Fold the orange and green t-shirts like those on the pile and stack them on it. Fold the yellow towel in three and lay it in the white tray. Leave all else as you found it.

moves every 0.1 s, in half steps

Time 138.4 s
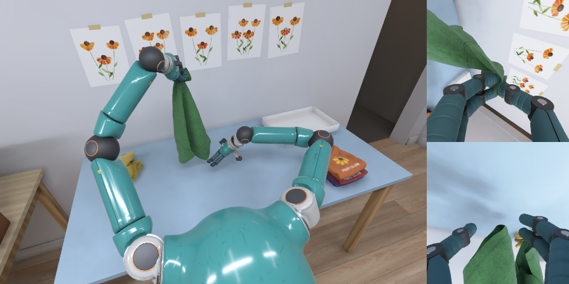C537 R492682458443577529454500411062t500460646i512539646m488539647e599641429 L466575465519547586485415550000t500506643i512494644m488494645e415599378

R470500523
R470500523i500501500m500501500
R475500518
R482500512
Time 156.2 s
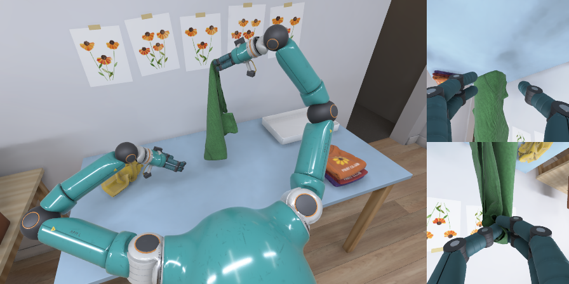C537 R502569458428546552441499419000t500498641i512505644m488506645e589601418 L454654423552568553429500570059t500539645i512462646m488462647e371634343

R508500508500522500500e494496501 L516492507
R508500508500522500500t500521486e494494499 L516492507
R508502508500522500500e490494500 L516490507502500498500
R508500508500522500500e483498506 L516490507
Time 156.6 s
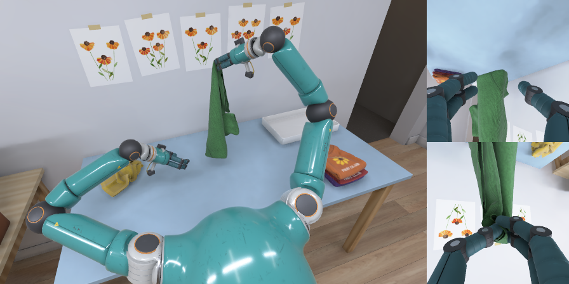C537 R505569460438547563428499430000t500498640i512505644m488506645e587600418 L457652424552567553429500570059t500539645i512462646m488462647e373634347

R508500508498522500500 L514490507
R508500508498522498500 L515492505
R508500506500522498500m500478488 L515492505
R508500508500522500500i500482490 L515492505
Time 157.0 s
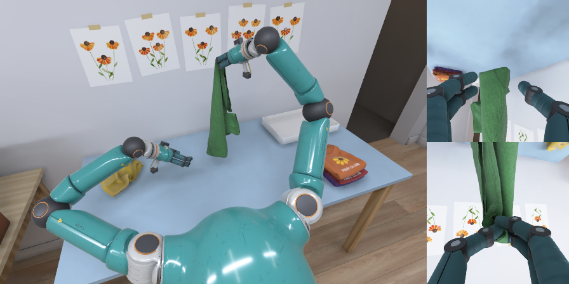C537 R507569463450548572418499443000t500500640i512503643m488507645e584598418 L461650426552567553429500570059t500539645i512462646m488462647e374634351

R508502508500522500500 L516492507
R508502508498520500500 L514492507502500500500
R508500508498520500500 L513492505
R508500508500522500500 L515490505
